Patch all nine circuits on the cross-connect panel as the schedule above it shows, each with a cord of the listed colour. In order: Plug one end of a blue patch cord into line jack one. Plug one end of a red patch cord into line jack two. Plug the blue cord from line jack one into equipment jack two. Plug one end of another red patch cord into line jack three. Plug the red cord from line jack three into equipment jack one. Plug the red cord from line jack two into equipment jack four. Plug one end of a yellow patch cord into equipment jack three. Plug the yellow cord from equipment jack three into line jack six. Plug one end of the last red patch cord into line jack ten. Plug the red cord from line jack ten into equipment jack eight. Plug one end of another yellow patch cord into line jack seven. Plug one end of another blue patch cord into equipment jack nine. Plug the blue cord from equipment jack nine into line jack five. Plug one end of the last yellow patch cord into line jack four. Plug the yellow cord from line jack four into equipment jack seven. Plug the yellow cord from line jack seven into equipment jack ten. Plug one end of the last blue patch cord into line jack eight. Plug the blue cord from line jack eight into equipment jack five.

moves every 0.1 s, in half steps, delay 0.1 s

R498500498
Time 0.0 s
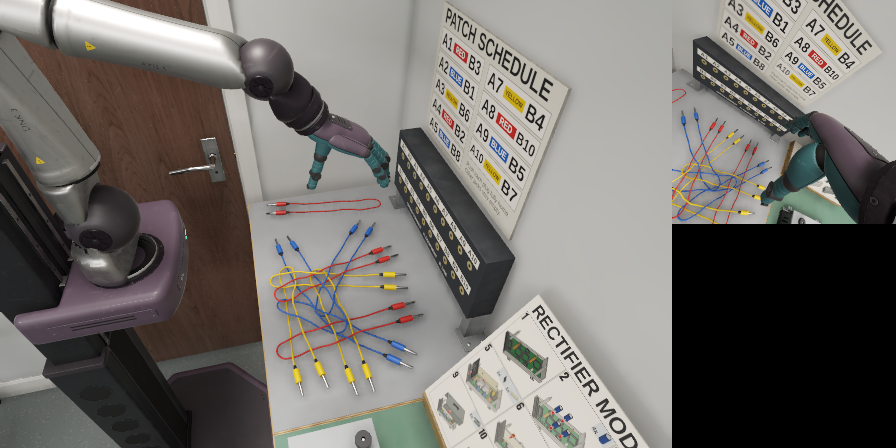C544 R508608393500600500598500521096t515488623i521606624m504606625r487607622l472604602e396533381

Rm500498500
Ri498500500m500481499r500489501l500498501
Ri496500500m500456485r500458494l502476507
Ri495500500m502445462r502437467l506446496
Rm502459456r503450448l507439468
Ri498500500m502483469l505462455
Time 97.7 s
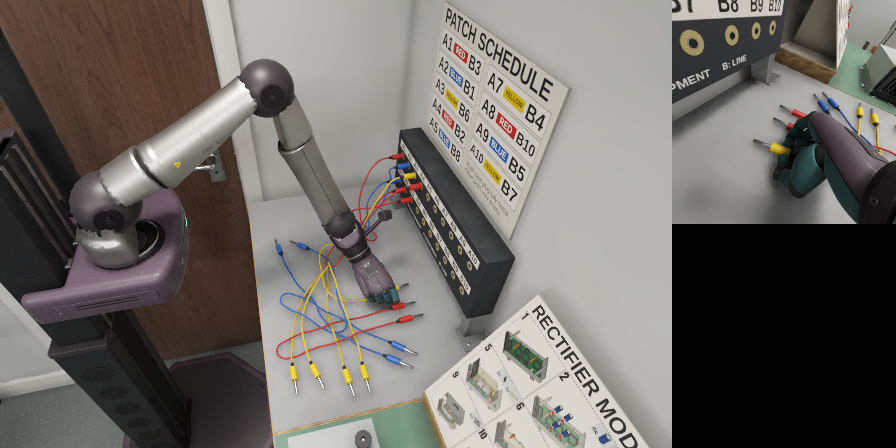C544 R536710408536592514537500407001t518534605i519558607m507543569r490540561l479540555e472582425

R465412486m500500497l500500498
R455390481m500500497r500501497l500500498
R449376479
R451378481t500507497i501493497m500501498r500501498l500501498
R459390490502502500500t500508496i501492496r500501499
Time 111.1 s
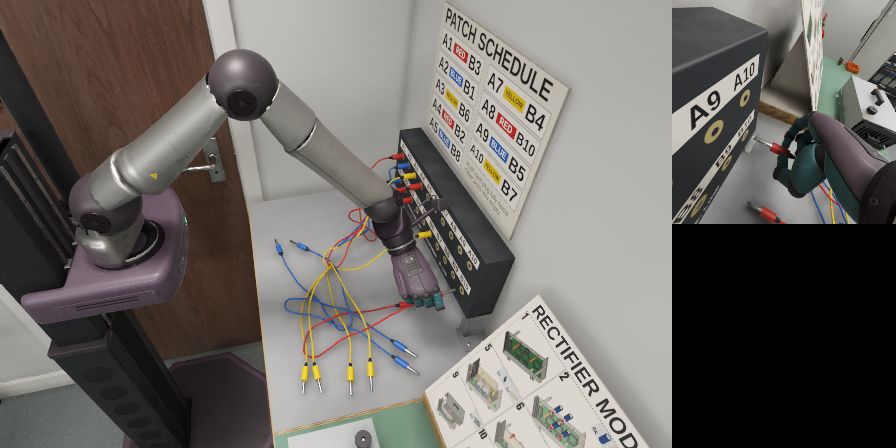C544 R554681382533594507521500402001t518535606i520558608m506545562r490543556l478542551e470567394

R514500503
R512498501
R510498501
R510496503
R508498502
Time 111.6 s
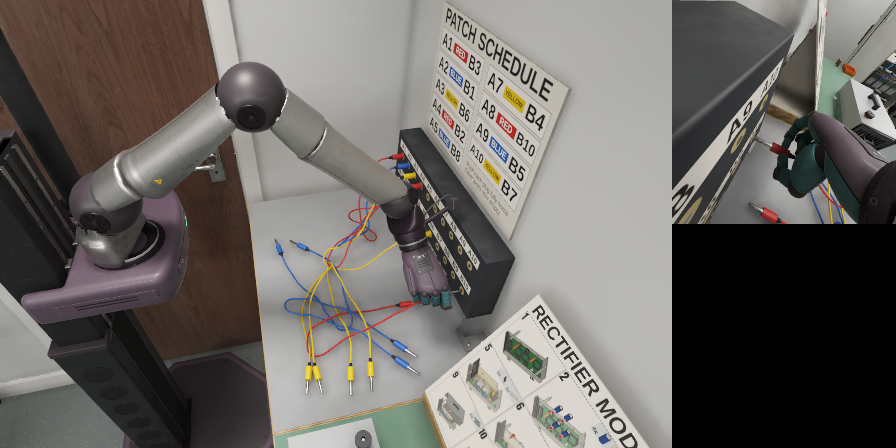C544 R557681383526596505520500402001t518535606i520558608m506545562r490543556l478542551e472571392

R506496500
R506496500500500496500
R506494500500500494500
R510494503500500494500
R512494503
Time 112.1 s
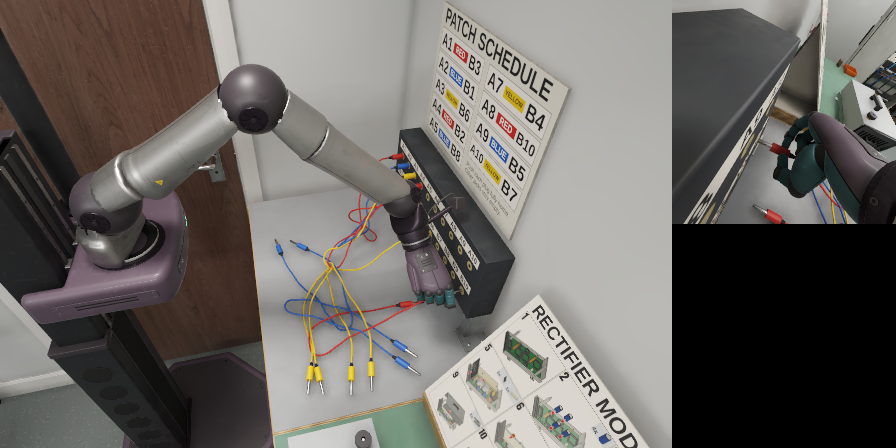C544 R558681383527596505520500402001t518535606i520558608m506545562r490543556l478542551e473571393

R510496503
hold
hold
Rt504516491i502484489
hold
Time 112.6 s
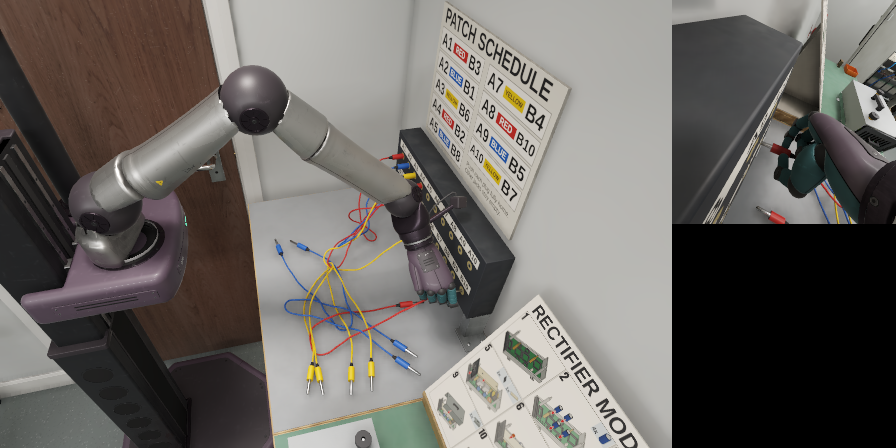C544 R560680383528596505520500402001t517535606i520558608m506545562r490543556l478542551e473572393

hold
R506496500t505523485i504478483m500500501
R510496503t506527480i506475478
R516498503t506529479i506473477
R520498503
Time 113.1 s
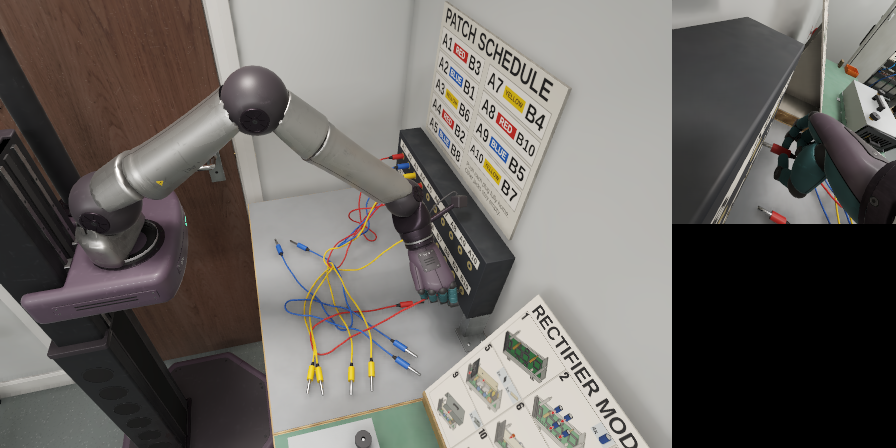C544 R561680384528596506520500402001t517535606i519558608m506545563r490543556l478542551e474572393

R524496503i507473478m500500499
R530494506
R534494508502500498500
R532494508
R524492505
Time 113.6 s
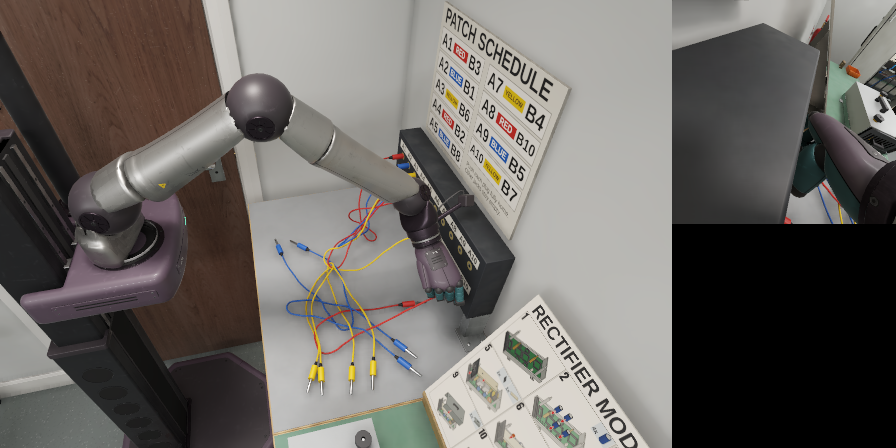C544 R564680385528596505520500402000t517537606i518558609m506545562r490543556l478542551e475575393

Rt506527478i507472476
R514494501500498492500
R504496498503498484500
R498498496503498480500e489480519
R496498496503498480500
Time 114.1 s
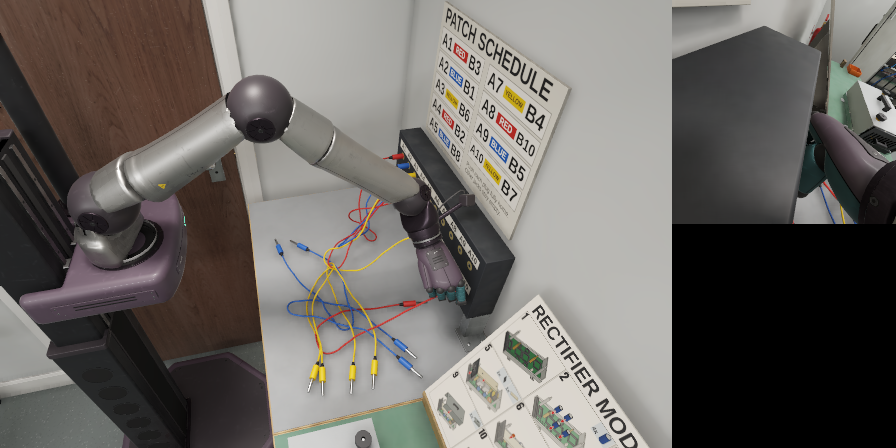C544 R565680385532595506520500402000t515537606i518559609m506545562r490543556l478542551e475575393

R496498496503500486500
hold
hold
hold
hold
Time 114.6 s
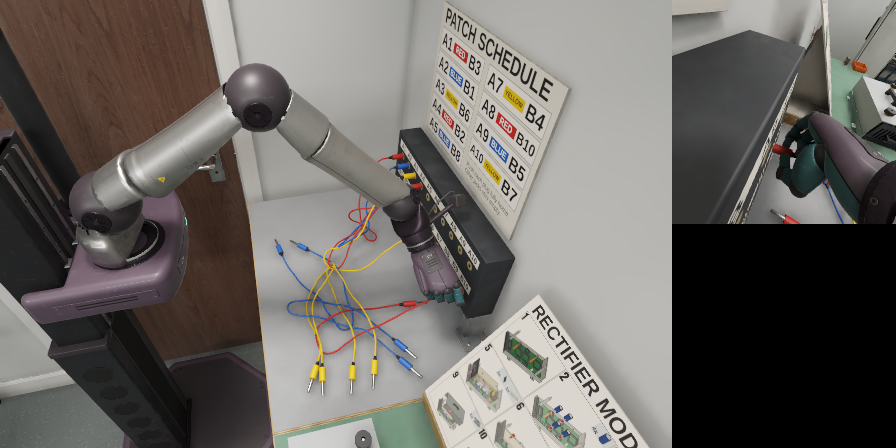C544 R565680385540591508520500402000t515537606i518559609m506545562r490543556l478542551e474573396

R500496498t503515491i503483490
Rt499500500i500499500
Rt500498500i500502500
R498492500t500496500i499505500
R488478497t501494500i499506499m500499503r500499502l500499501
R476458497t502495500m500499507r500498505l501497503
R462448500t502498500i500501499m500499509r500499504l501498505
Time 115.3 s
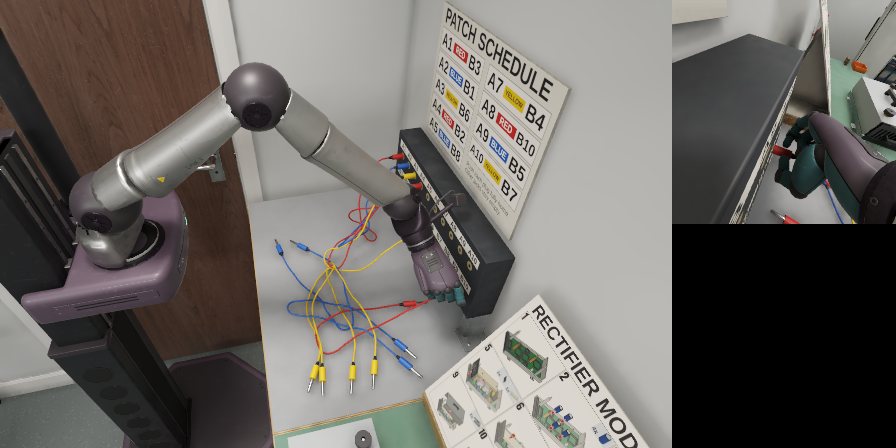C544 R565679385540591508520500402007t515532606i518563609m506544563r490543556l478541551e473572396

R450452505500502500500r500497504l500499503
R437474516500506500500m500500505r500498504l500500502
R424498528500508502500l500500502
R409526543500512502500r500500502
R401546550500514502500r500500502l501500502
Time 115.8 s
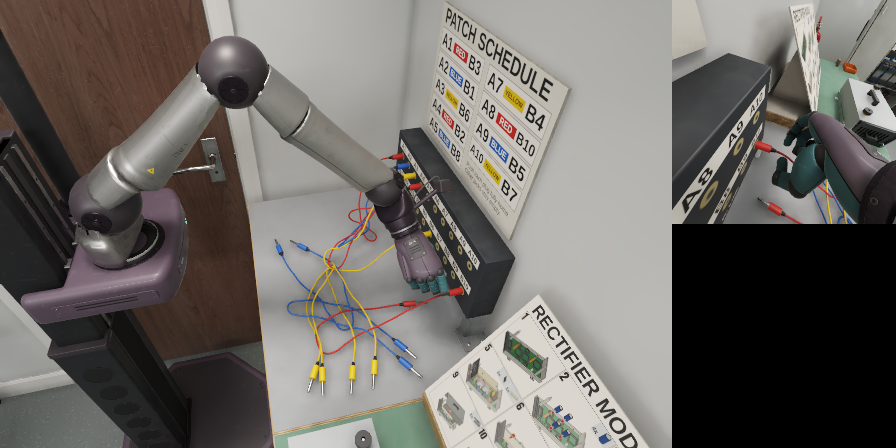C544 R554672387540591507518500402009t517530606i518564608m506543573r490540563l478539556e466562397

R407558551500514502500l501500502
R421560545500514502500
R448562533r500501501l500500502
R475564523500506502500l500500501
R501572510
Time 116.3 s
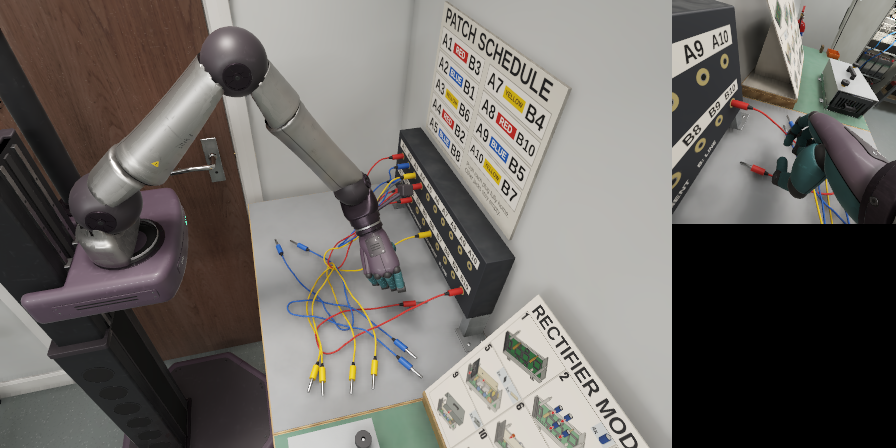C544 R537683396540592503508500400009t517530606i518564608m506543574r490540565l479539559e466563406

R520578505e543568525
R528576502
R526566502
R516542499
hold
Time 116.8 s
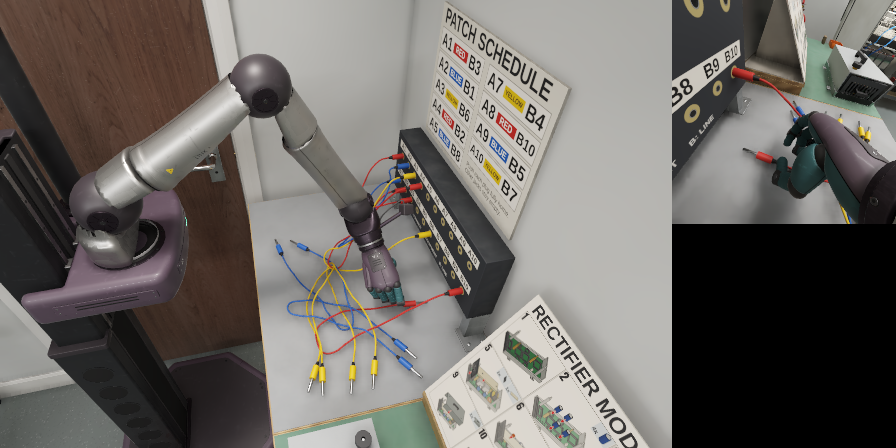C544 R540699398539592503507500400009t517530606i518564608m506543574r490540566l479539560e474576410

hold
hold
R506510500
R512522501
R516532501
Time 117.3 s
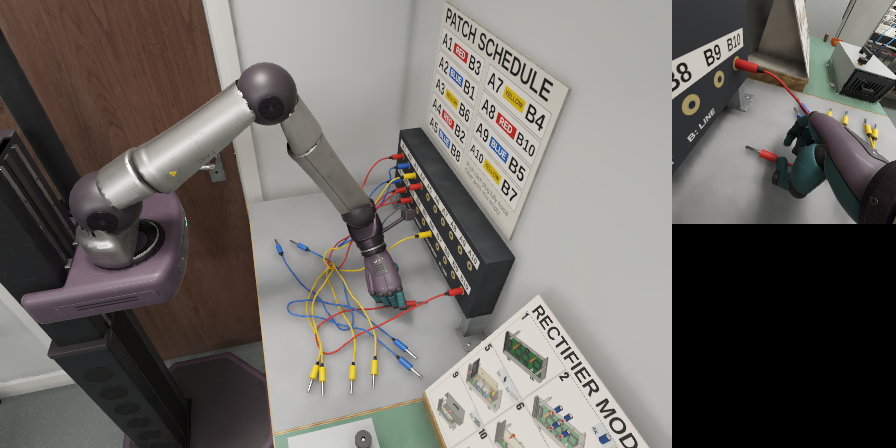C544 R541701398539592503507500400009t517530606i518564608m506543574r490540566l479539560e475579411

R516534499
R514532499
R510528499
R504524498
R502518498
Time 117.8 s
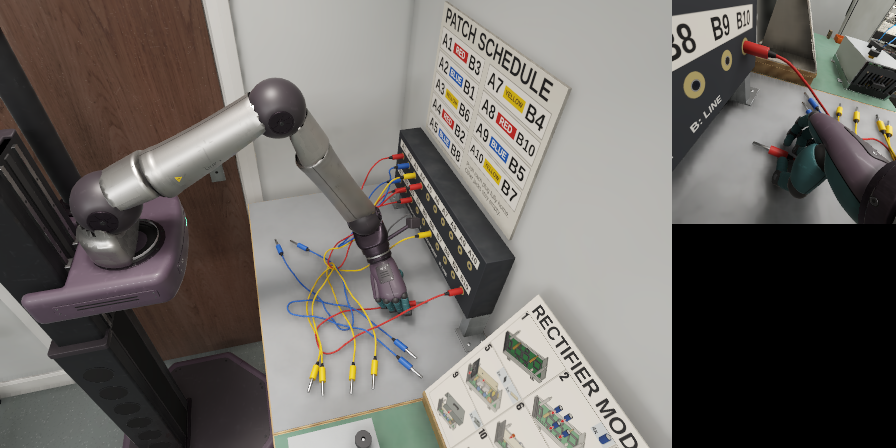C544 R545708398539592503507500400009t517530606i518564608m506543574r490540566l479539560e478586411

hold
R498504500
hold
hold
Rt500505500i500495500
hold
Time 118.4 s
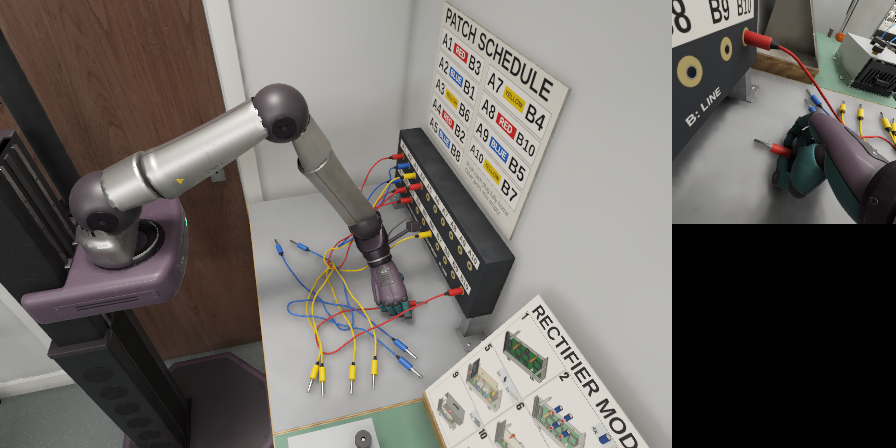C544 R545711398539592503507500400009t517530606i518564608m506543574r490540566l479539560e479588411

Ri500495500
Ri501495500
Rt501500499i501497498
Rt501506496i502491495m500500498r500500497l500500498
Rt502513492i503487491m500500497l501500497
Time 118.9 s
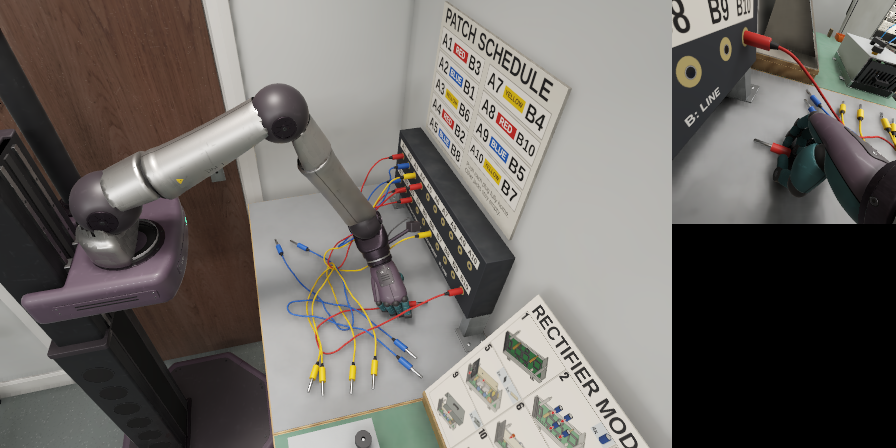C544 R545711398539592503507500400003t518534606i519559608m506543574r490540566l479539559e479588411

Ri502488493m500500497r500500497
R494488498t501509496i499491496m500500497r500500497l501501497
R484468497t501506498i495494498m500500497r500500497
R472438496i499494498m500500497r500500497l500500498
R460408496m500500497r500500497l500500498
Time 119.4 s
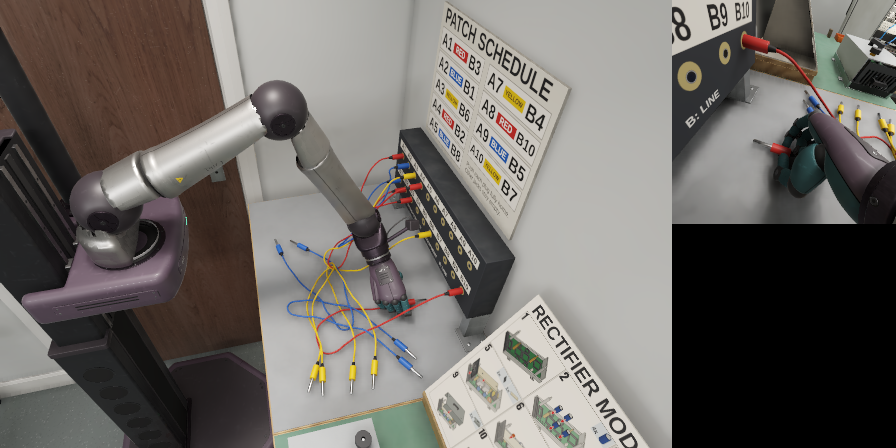C544 R544708398539592503507500400001t518535606i519558607m506543569r490540561l479540555e478586411

R452384497m500500497l500501498
R450368497m500500497r500501497l500501498
R458360500500496502500t501507496i501492496m500500497l500501498
R474358504500490502500t501509495i501491495m500501498
R494366508500484504500t501510494i502489494r500501499l500501499
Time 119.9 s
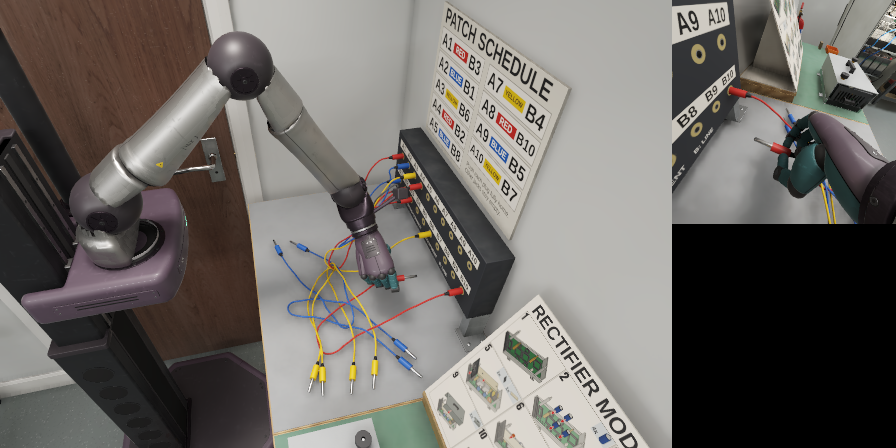C544 R535683398539592503509500400001t518535605i518558608m506544564r490541557l478541552e467565407

R511382513500482504500t502512494i503488493m500501499
R529408516500484504500t502513493i503487492r499502499
R549434517500486504500t502515492i502485491e488488491
R561460516
R565478514t502516492
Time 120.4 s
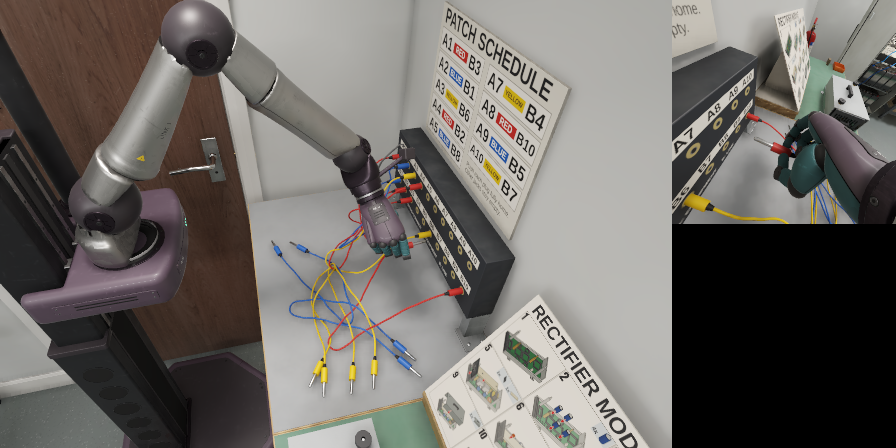C544 R540663401536593507520500402001t518535605i518558607m506545563r490543556l478542551e456553401

R551490511500498500500
hold
hold
hold
R500498498
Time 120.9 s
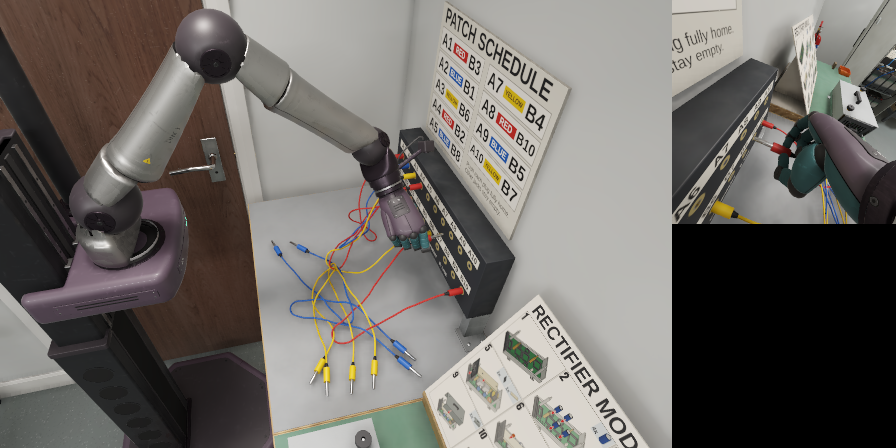C544 R548661404535593508521500402001t517536605i518558607m506545563r490543556l478542551e459556402

hold
hold
R504500500498502504500
R510500503498504508500
R516502503497506512500
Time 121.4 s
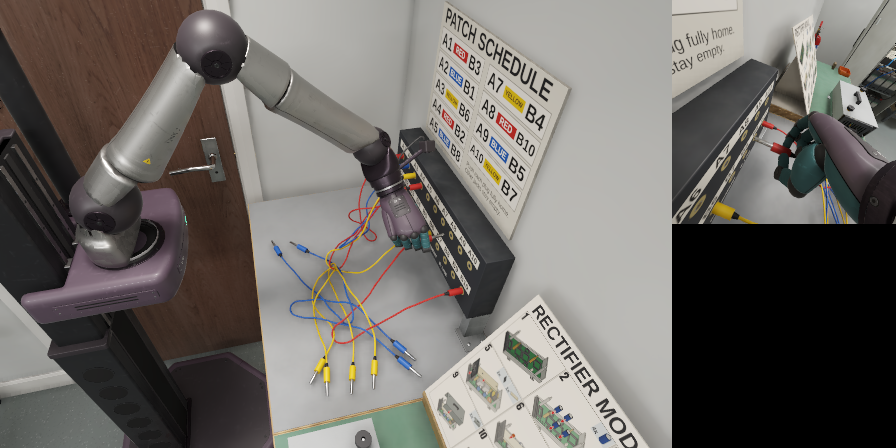C544 R549661404535594507521500402001t517536605i518558607m506545563r490543556l478542551e459556402

R518502503497506512500
R516502501
R514500503
R512498501
R512496503
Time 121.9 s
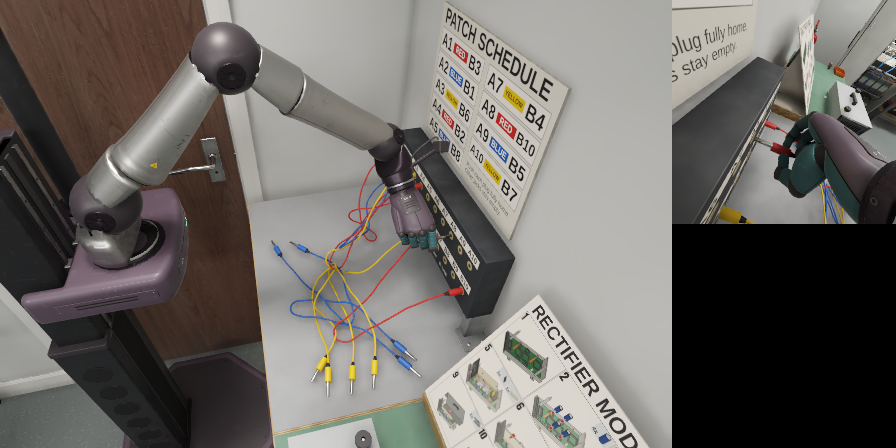C544 R552662404529596504518499402001t517536605i518558607m506545563r490543556l478542551e464560402

R518494503
R522494503
R516494503
hold
R504496500
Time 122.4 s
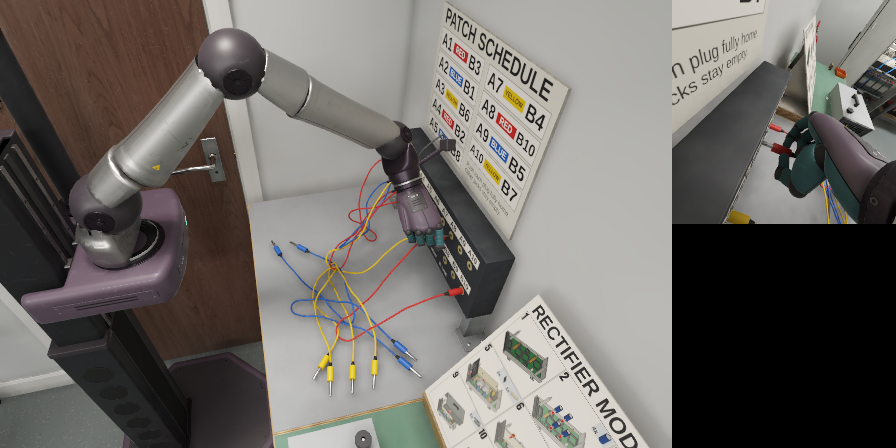C544 R555661405529596504518499402001t517536605i518558607m506545563r490543556l478542551e465562402

hold
R504498500
hold
hold
R502498500t505524484i505478484
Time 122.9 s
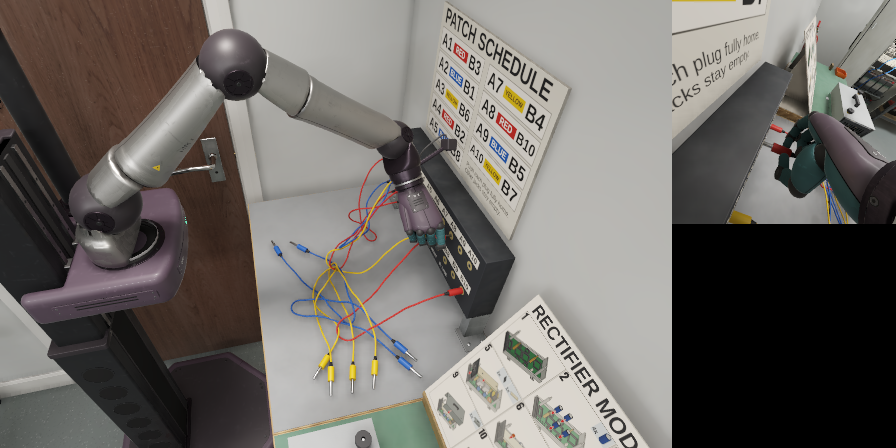C544 R556661405529596504518499402001t517536606i518558607m506545563r490543556l478542551e466563402

R504498500t506527480i506475480
R510498503t506528480i507474480
R518496503
R522496503
R528494506
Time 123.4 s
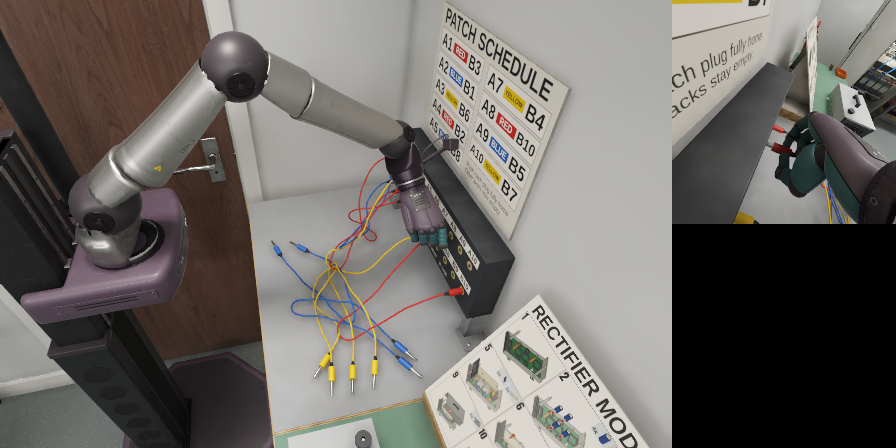C544 R557661406529596504517499402000t516537605i518558608m506545563r490543556l478542551e466564402

R534494508
R536496508
R528494508
R524494505t507526480i507473478
R516496503502498494500
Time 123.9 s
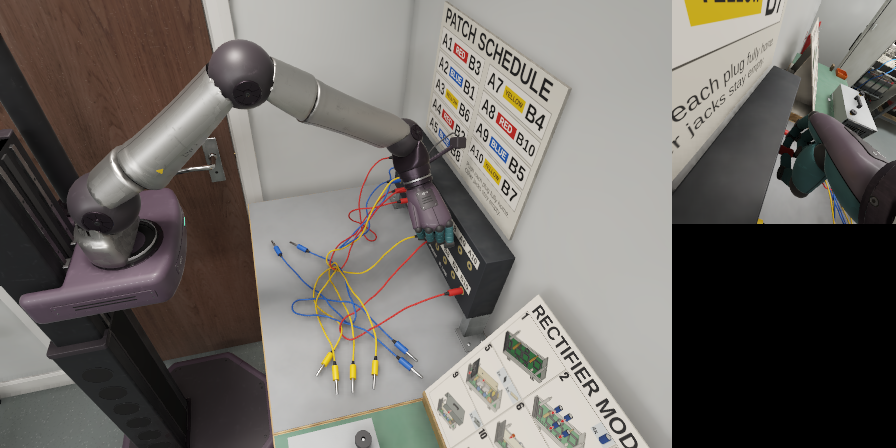C544 R560661406529596504517499401000t514537605i518559608m506545563r490543556l478542551e469567403

R506498498503498488500
R500500496503498482500
R496500496503498480500
R494500496503498484500
hold
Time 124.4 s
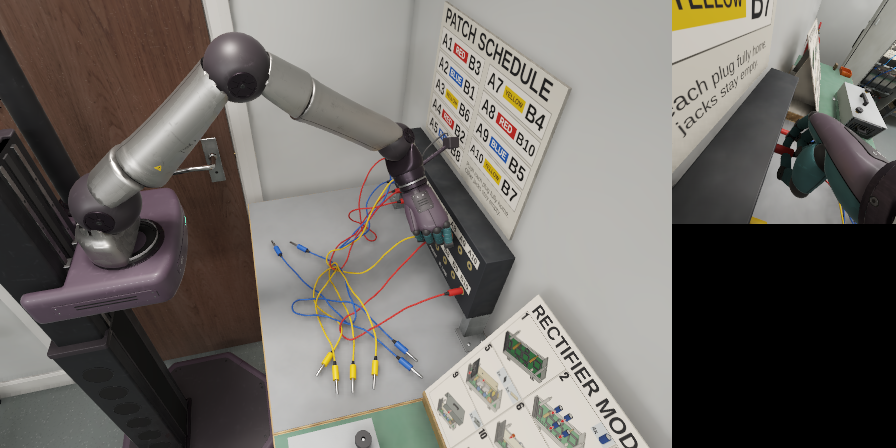C544 R560661406538592506517499402000t514537605i518558608m506545563r490543556l478542551e467564403

hold
R498498498
hold
hold
hold
hold
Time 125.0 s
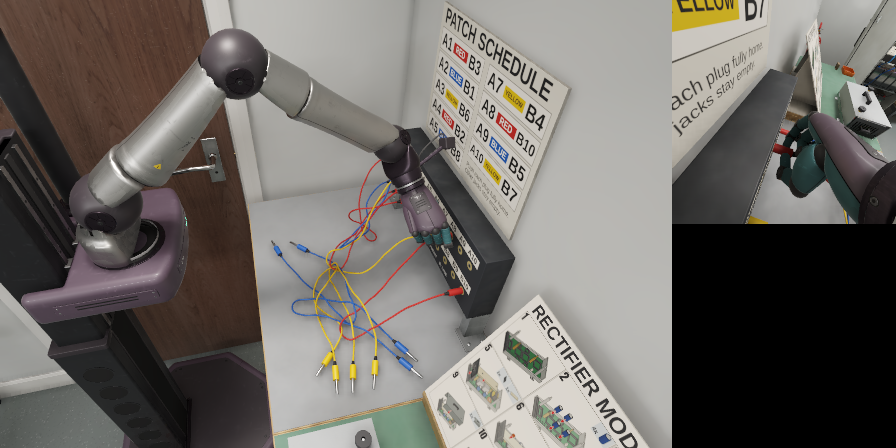C544 R560661406540592506518499402000t515537605i518558608m506545563r490543556l478542551e466563404

hold
Rt506523483i506476482
R500496498t502511494i502488494
Rt500499500i500501500
R498492500t500497500i500503500
R488476497t500496500i499504500
R476460493502504500500t501496500i500503499
